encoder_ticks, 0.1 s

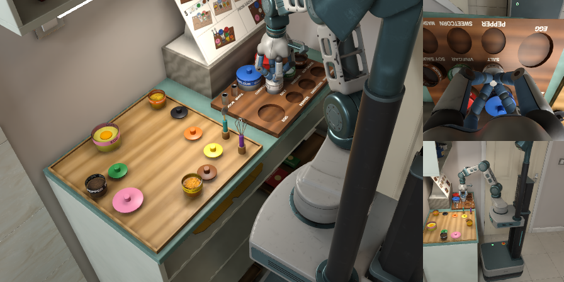R joints 84 -53 25 100 0 55 -75, 419 -370 898, 1 0 -100, 71 70 1, 11, tips 0 -16 155, 15 0 155, 0 15 155, -15 0 155. Torso joints 556. Base. Camera -188 668 1838, 46 -53 -72, -80 -60 -7
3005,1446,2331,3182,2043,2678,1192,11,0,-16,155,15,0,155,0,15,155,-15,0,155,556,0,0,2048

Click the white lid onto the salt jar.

3002,1448,2332,3182,2043,2680,1191,12,0,-18,155,17,0,155,0,17,155,-17,0,155,556,0,0,2048
